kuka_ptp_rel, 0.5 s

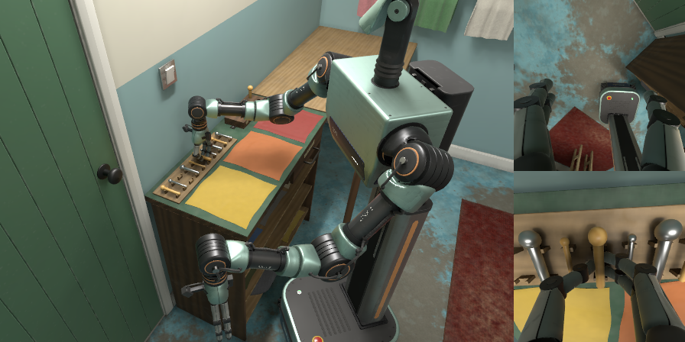R joints 18 36 78 34 -98 123, 491 -483 835, 0 0 -100, -65 -76 0, 7, tips 0 -12 145, 12 12 147, -12 12 147. L joints 28 0 88 0 -115 90, 545 237 894, 0 0 -100, 0 -100 0, 126, tips 0 75 145, 12 -74 147, -12 -74 147. Torso joints 741. Base. Camera 581 764 1828, -19 -73 -66, -97 24 1

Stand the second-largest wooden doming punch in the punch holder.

R: PTP_REL {A1 -3.89, A2 5.49, A3 7.41, A4 8.25, A5 3.61, A6 2.15}
R: GRIP(0.0)
L: PTP_REL {A1 -0.03, A2 -0.02, A3 0.09, A4 -0.03, A5 -0.04, A6 0.00}
